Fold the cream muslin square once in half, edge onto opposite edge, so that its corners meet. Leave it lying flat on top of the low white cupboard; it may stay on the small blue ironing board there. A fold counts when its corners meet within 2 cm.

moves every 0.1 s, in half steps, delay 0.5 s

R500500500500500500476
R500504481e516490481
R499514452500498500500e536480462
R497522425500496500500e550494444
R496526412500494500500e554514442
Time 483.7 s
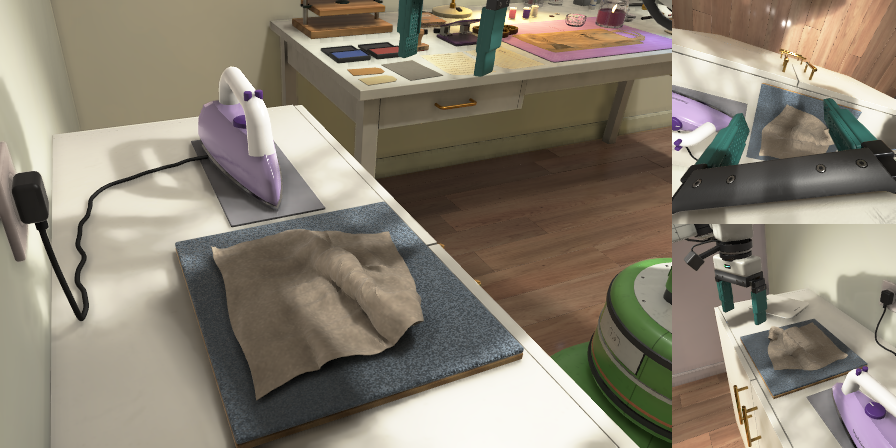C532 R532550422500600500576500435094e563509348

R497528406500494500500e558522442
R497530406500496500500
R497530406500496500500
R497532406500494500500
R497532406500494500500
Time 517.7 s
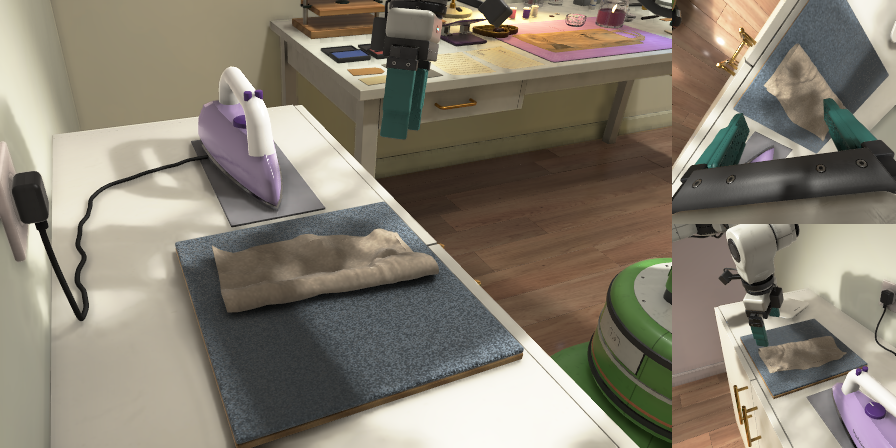C532 R519567409492596473474472408094e561506352

R442512493503464512460e488508519
R442514493503464512460e487504522
R444512492503466512460
R444512492504466511460
R444514492504466511460
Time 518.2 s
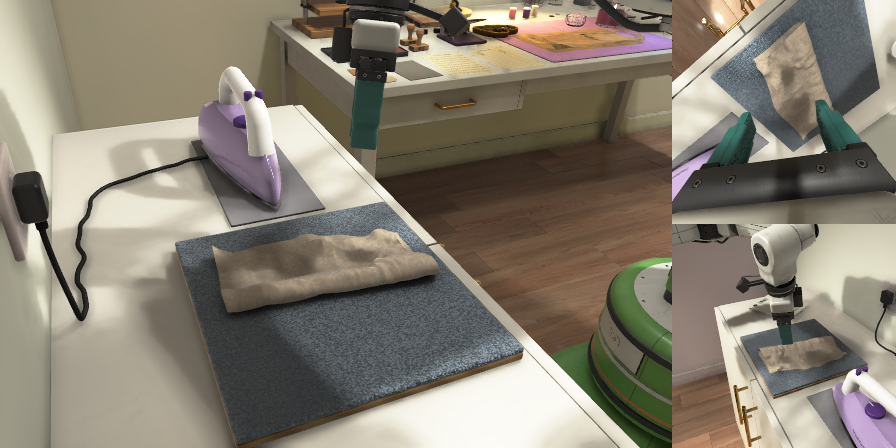C532 R504570407491596473505473404067e557510356

R444514492503466512500
R444516492503464512460
R444516492503464512462
R445518493503466512500
R445518493503466512500
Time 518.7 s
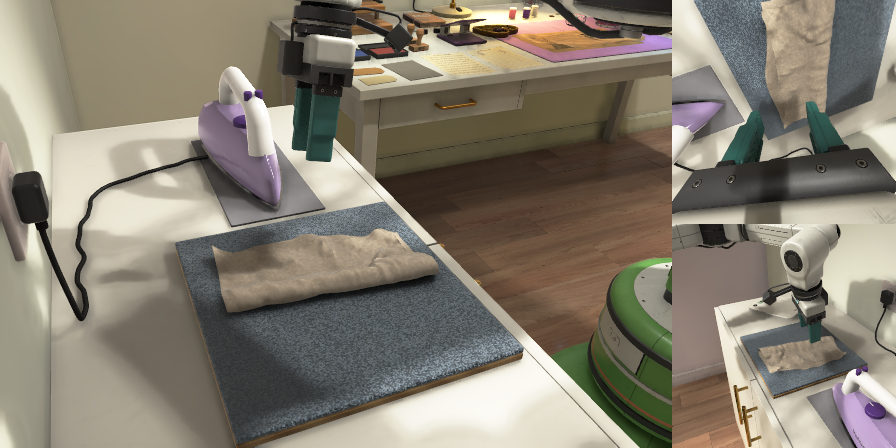C532 R489574404490596473538479410051e553513363

R445518493504466514500
R447520492504466514500
R449524493504466511500
R450528495504466511500
R460534496502468511500
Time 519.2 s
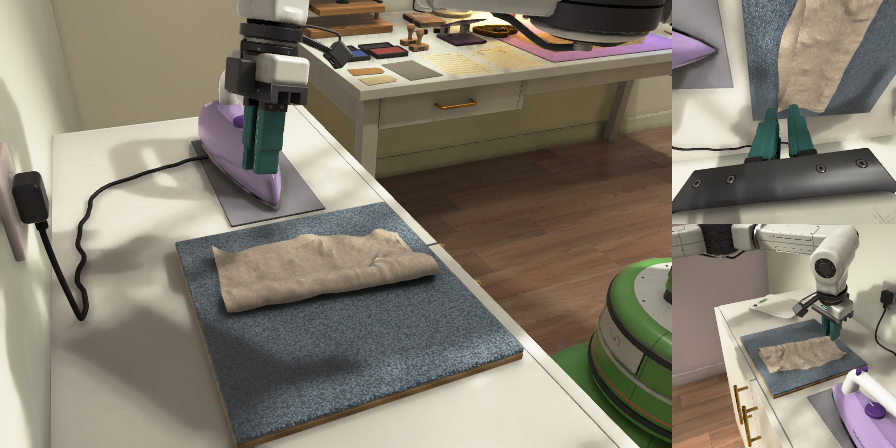C532 R474579402489596472567486427006e548518373

R472534496502472511500
R485522498501484506500
hold
hold
hold
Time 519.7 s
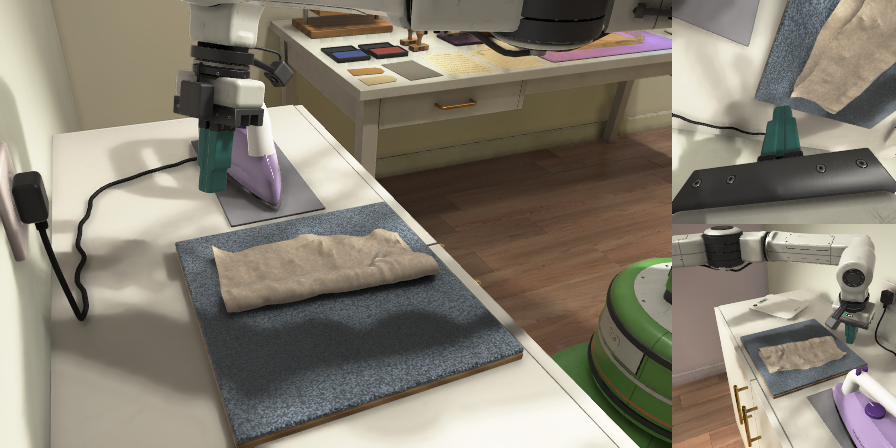C532 R461585400489595472587496451000e544523388

hold
hold
R517476506503500501540
R539454511504500500540
R564446513505500497540
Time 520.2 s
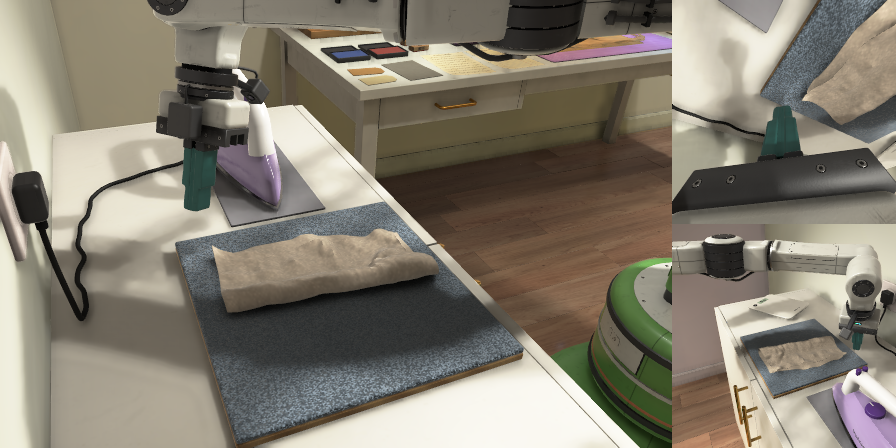C532 R458589400488595472592500460000e543525392

R579456518507500496540
R587464518507498496540
R594470516507498496540
R596478517507500496540
R595482515507500496540
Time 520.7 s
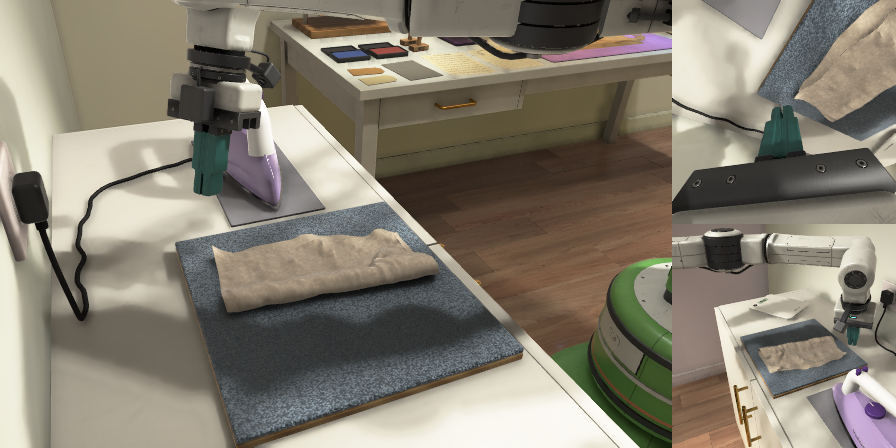C532 R465582402488596474592500460010e546521380

R596486517506500494540
R594490516506500494539
R583492513507500496500
R564494510505500497500
R538498505
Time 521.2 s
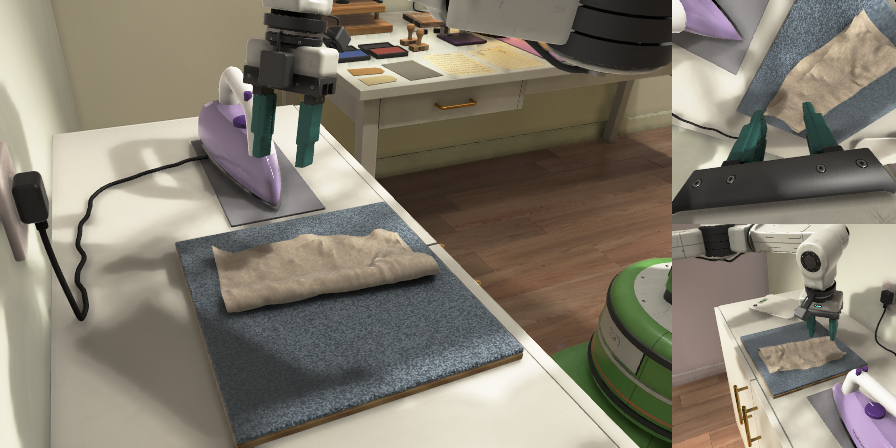C532 R489575406490597480592501460055e554520361

R514500503501500497500
hold
Re502446496
hold
hold
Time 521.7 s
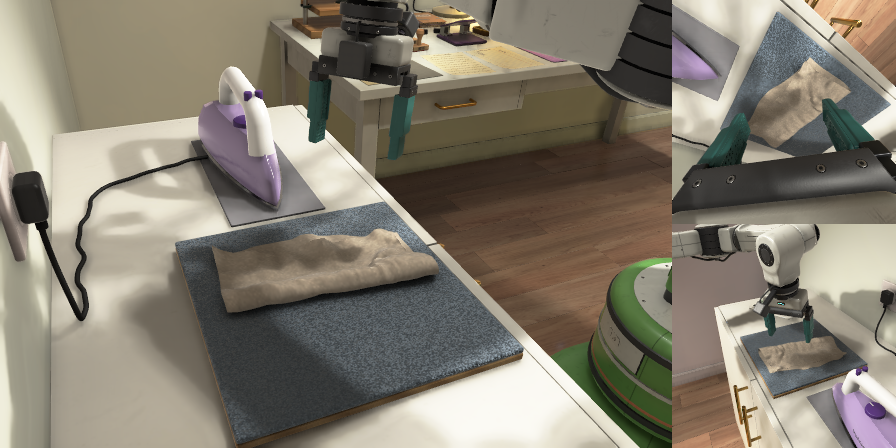C532 R507573410492598484592501460094e559523352

hold
hold
hold
hold
hold
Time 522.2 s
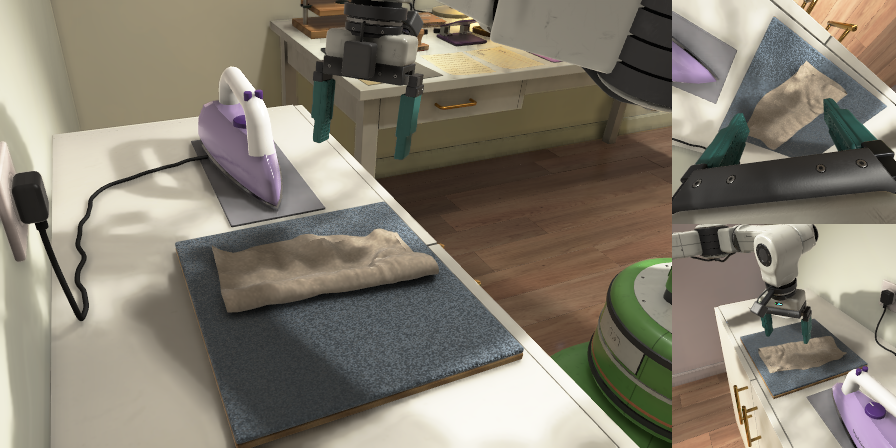C532 R507573410493598484592500460094e559523352

hold
hold
hold
hold
hold
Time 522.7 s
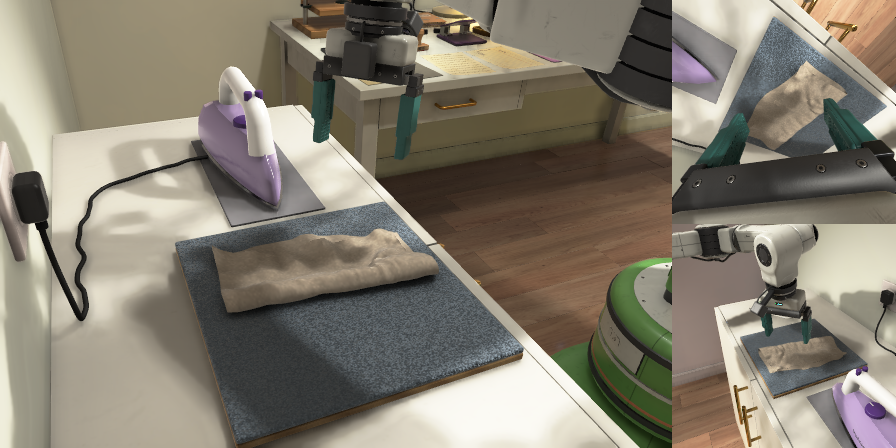C532 R507573410493598484592500460094e559523352

done
